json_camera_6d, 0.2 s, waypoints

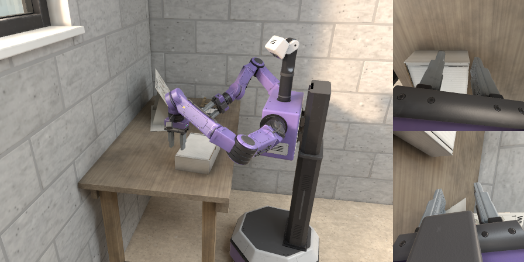R 53 -90 1726, -79 61 -12, -45 -70 -56, 50. L -83 62 1387, 0 90 43, -90 -19 39, 44. Base. Camera 801, 0 -90 -43
{"right": {"position": [0.053, -0.090, 1.726], "rotation": [0.422, 0.385, -0.821, -0.451, -0.696, -0.558], "gripper": 0.050}, "left": {"position": [-0.083, 0.062, 1.387], "rotation": [-0.436, 0.385, -0.814, -0.900, -0.188, 0.393], "gripper": 0.044}, "base": [0.000, 0.000, 0.000]}

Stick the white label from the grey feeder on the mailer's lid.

{"right": {"position": [0.054, -0.090, 1.727], "rotation": [0.422, 0.385, -0.821, -0.451, -0.697, -0.558], "gripper": 0.050}, "left": {"position": [-0.083, 0.061, 1.389], "rotation": [-0.444, 0.383, -0.810, -0.896, -0.191, 0.400], "gripper": 0.044}, "base": [0.000, 0.000, -0.110]}
